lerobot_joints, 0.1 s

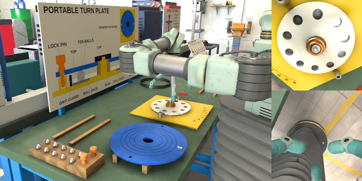R joints 120 68 -97 129 -111 122 -14, 342 -315 169, 0 0 -100, -83 -56 0, 40, tips 0 -28 133, 24 14 133, -24 13 133. L joints 90 27 -81 101 -130 121 59, 490 98 84, 1 -1 -100, 90 44 0, 142, tips 0 104 131, 91 -52 132, -91 -52 132. Torso joints 291. Base. Camera -299 743 424, 82 -48 -31, -50 -87 1
{"right_j1.pos": 119.6, "right_j2.pos": 67.7, "right_j3.pos": -97.0, "right_j4.pos": 129.1, "right_j5.pos": -110.5, "right_j6.pos": 122.1, "right_j7.pos": -13.8, "right_grip.pos": 28, "right_thumb_x.pos": 0.0, "right_thumb_y.pos": -28.2, "right_thumb_z.pos": 133.0, "right_index_x.pos": 24.0, "right_index_y.pos": 13.8, "right_index_z.pos": 132.6, "right_middle_x.pos": -24.3, "right_middle_y.pos": 13.5, "right_middle_z.pos": 132.7, "left_j1.pos": 90.0, "left_j2.pos": 27.2, "left_j3.pos": -81.3, "left_j4.pos": 100.8, "left_j5.pos": -130.2, "left_j6.pos": 121.0, "left_j7.pos": 58.6, "left_grip.pos": 100, "left_thumb_x.pos": 0.0, "left_thumb_y.pos": 103.7, "left_thumb_z.pos": 131.4, "left_index_x.pos": 90.6, "left_index_y.pos": -52.4, "left_index_z.pos": 132.4, "left_middle_x.pos": -90.8, "left_middle_y.pos": -52.3, "left_middle_z.pos": 132.2, "t1.pos": 291.0, "forward.pos": 0.0, "left.pos": 0.0, "turn_left.pos": 0.0}

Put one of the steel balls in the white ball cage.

{"right_j1.pos": 119.5, "right_j2.pos": 67.7, "right_j3.pos": -97.0, "right_j4.pos": 129.1, "right_j5.pos": -110.5, "right_j6.pos": 122.1, "right_j7.pos": -13.8, "right_grip.pos": 28, "right_thumb_x.pos": 0.0, "right_thumb_y.pos": -28.8, "right_thumb_z.pos": 132.3, "right_index_x.pos": 24.2, "right_index_y.pos": 14.0, "right_index_z.pos": 132.7, "right_middle_x.pos": -24.5, "right_middle_y.pos": 13.6, "right_middle_z.pos": 132.8, "left_j1.pos": 93.5, "left_j2.pos": 26.8, "left_j3.pos": -81.0, "left_j4.pos": 99.5, "left_j5.pos": -128.2, "left_j6.pos": 123.2, "left_j7.pos": 57.0, "left_grip.pos": 100, "left_thumb_x.pos": 0.0, "left_thumb_y.pos": 103.7, "left_thumb_z.pos": 131.4, "left_index_x.pos": 90.3, "left_index_y.pos": -52.5, "left_index_z.pos": 132.7, "left_middle_x.pos": -90.7, "left_middle_y.pos": -52.3, "left_middle_z.pos": 132.3, "t1.pos": 291.0, "forward.pos": 0.0, "left.pos": -0.1, "turn_left.pos": 0.0}
